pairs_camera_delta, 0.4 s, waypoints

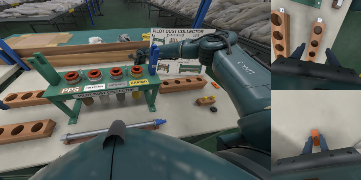R -7 -86 658, -23 53 81, 55 -62 56, 23. L -472 92 302, 0 66 75, 16 74 -65, 70. Base. Head -10 48. Camera 450, 0 -67 -75

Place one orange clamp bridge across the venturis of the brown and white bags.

R: position x=+0 y=-10 z=-11 grip=-5 | base forward=+0 left=+0 turn_left=+0.0
